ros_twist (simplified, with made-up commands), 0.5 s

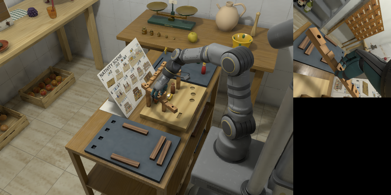R 443 -85 227, 19 -8 -98, 40 92 0, 17, tips 12 25 105, 18 55 105, 3 54 105. Base. Camera 36 748 1052, 37 -65 -67, -89 -46 -5

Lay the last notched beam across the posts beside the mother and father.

twist: {linear: {x: 0.012, y: -0.216, z: 0.029}, angular: {x: 0.01, y: 0.00, z: -1.13}}
gripper: {position: 0.002}
thumb: {thumb_x: 0.000, thumb_y: 0.000, thumb_z: 0.000}
index: {index_x: 0.000, index_y: 0.000, index_z: 0.000}
middle: {middle_x: 0.000, middle_y: 0.000, middle_z: 0.000}
cmd_vel: {linear: {x: 0.000, y: 0.000}, angular: {z: 0.000}}
